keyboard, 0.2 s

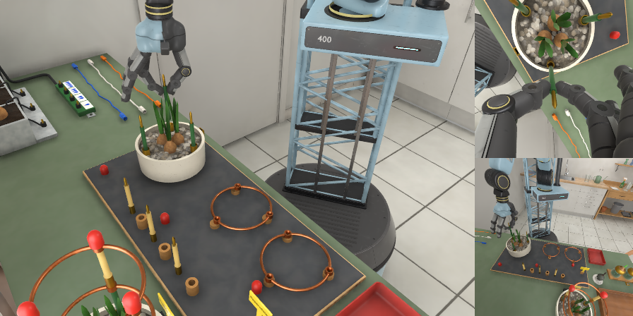R -187 480 895, -6 100 -1, -98 -6 -20, 3, tips 0 -16 175, 30 94 177, 0 11 178, -30 95 177. Camera 684, -1 62 78, 100 1 0

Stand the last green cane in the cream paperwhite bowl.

> f11 w2 k1 l1 x3
